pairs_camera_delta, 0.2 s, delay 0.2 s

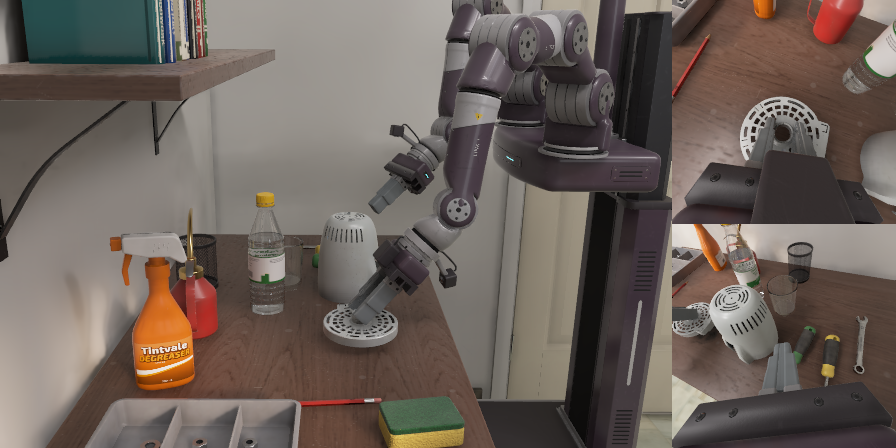R 85 -39 1356, -70 70 -15, -49 -31 81, 0. L 41 140 1068, -67 74 9, -18 -27 95, 27. Camera 1246, 1 -96 -28

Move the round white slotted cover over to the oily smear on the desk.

L: position x=+25 y=+11 z=+14 rotation rx=+0.2 ry=+0.2 rz=-0.1 grip=-8
